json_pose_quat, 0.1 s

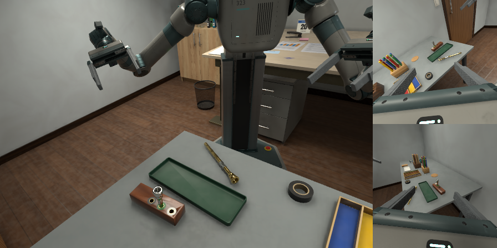R 468 -509 277, 81 45 -37, 41 -89 -19, 128. L 563 135 255, 41 -79 -46, -91 -36 -21, 128. Camera 1167 -217 523, -84 -10 -54, -6 99 -9
{"right": {"position": [0.468, -0.509, 0.277], "rotation": [0.197, -0.818, -0.126, -0.526], "gripper": 0.128}, "left": {"position": [0.563, 0.135, 0.255], "rotation": [0.214, 0.673, -0.526, 0.474], "gripper": 0.128}}

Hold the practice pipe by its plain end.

{"left": {"position": [0.568, 0.126, 0.256], "rotation": [0.194, 0.668, -0.537, 0.477]}}
